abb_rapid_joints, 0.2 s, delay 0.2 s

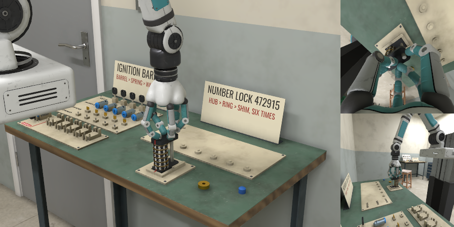R joints -2 37 124 0 18 82, 474 15 105, 1 0 -100, 17 -99 0, 9, tips 0 -11 140, 39 -11 145, 4 6 136, -9 18 143, -29 -9 142. Torso joints 869. Base. Camera -224 -894 593, 58 74 -35, 78 -62 -1
MoveAbsJ [-2.1,37.4,123.8,0.2,18.4,82.0], vmax, fine, tool0;
g_MoveTo 9.2;
Set_thumb [0.0,-10.8,139.7];
Set_index [38.7,-10.7,145.4];
Set_middle [4.3,5.8,136.3];
Set_ring [-8.6,17.8,143.0];
Set_little [-29.2,-8.7,141.7];
Set_torso [869.3];
Set_base [0.0,0.0,0.0];

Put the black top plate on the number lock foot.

MoveAbsJ [-2.0,37.2,123.8,0.2,18.8,81.8], vmax, fine, tool0;
g_MoveTo 0.0;
Set_thumb [0.0,-6.5,139.3];
Set_index [16.8,-5.5,138.4];
Set_middle [2.2,3.5,137.5];
Set_ring [-1.2,1.8,135.4];
Set_little [-16.4,-5.2,139.1];
Set_base [0.0,0.1,0.0];
